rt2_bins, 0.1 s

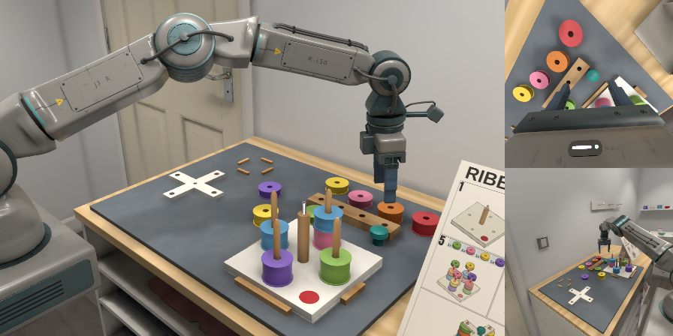R 644 -396 136, 3 -5 -100, -71 -71 1, 74. Base. Camera -144 -839 597, 63 65 -43, 71 -71 -3

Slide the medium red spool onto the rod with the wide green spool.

0 140 123 123 119 118 131 83 128 128 128
